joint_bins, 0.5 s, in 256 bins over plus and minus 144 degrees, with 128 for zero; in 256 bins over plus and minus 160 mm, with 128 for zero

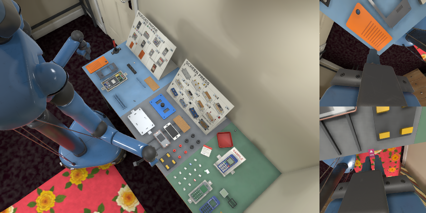R joints 64 9 92 1 -101 -64, 287 -587 40, 0 0 -100, 0 -100 0, 14. L joints 13 -12 126 0 -112 -72, 366 273 93, 0 0 -100, -86 -51 0, 0. Torso joints 748. Base. Camera 185 -805 1407, 25 32 -92, 79 -61 0

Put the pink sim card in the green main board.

119 120 144 128 120 137 34 128 128 128 128 128 128 0 128 128 128 128
